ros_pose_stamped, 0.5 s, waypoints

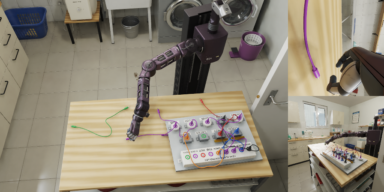R 448 -709 50, -7 -69 -72, 99 -11 1, 12, tips 14 22 91, 15 57 91, 5 36 62, -8 33 56, -18 33 50. Base. Camera 1208 -830 1427, -58 18 -79, 32 95 -3
pose: {position: {x: 0.4482, y: -0.7090, z: 0.0501}, orientation: {x: 0.693, y: 0.618, z: -0.274, w: 0.251}}
gripper: {position: 0.0120}
thumb: {thumb_x: 0.0142, thumb_y: 0.0221, thumb_z: 0.0907}
index: {index_x: 0.0145, index_y: 0.0571, index_z: 0.0913}
middle: {middle_x: 0.0050, middle_y: 0.0363, middle_z: 0.0624}
ring: {ring_x: -0.0081, ring_y: 0.0335, ring_z: 0.0556}
little: {little_x: -0.0180, little_y: 0.0326, little_z: 0.0497}
base: {forward: 0.0000, left: 0.0000, turn_left: 0.000}

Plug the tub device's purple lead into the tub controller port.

pose: {position: {x: 0.4482, y: -0.7090, z: 0.0361}, orientation: {x: 0.690, y: 0.619, z: -0.279, w: 0.253}}
gripper: {position: 0.0121}
thumb: {thumb_x: 0.0142, thumb_y: 0.0223, thumb_z: 0.0907}
index: {index_x: 0.0144, index_y: 0.0574, index_z: 0.0909}
middle: {middle_x: 0.0047, middle_y: 0.0367, middle_z: 0.0622}
ring: {ring_x: -0.0081, ring_y: 0.0334, ring_z: 0.0556}
little: {little_x: -0.0181, little_y: 0.0332, little_z: 0.0494}
base: {forward: 0.0001, left: 0.0002, turn_left: 0.000}
